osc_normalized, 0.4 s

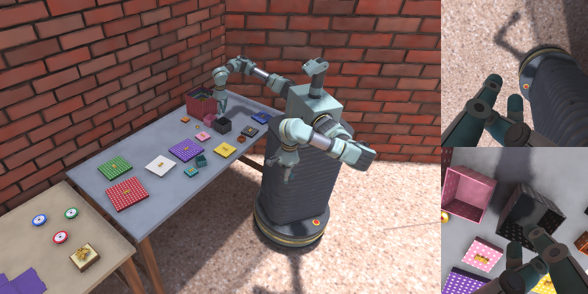R 453 -323 960, 0 0 -100, -45 89 0, 30, tips 0 34 130, 13 12 155, -15 8 156. L 402 422 1085, 0 0 -100, 69 -72 0, 32, tips 0 -34 130, 16 -14 157, -15 -7 155. Base. Camera 887 1141 1936, -22 -73 -64, -96 29 -1

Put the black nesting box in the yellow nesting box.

[-0.014, 0.032, -0.022, -0.011, -0.001, -0.013, 0.58, 0.000, 0.000, 0.000, 0.000, 0.000, 0.000, 0.000, 0.000, 0.000, 0.000, 0.000, 0.000, 0.000, 0.000, 0.000, 0.54, 0.000, 0.000, 0.000, 0.000, 0.000, 0.000, 0.000, 0.000, 0.000, 0.000, 0.000, 0.000]
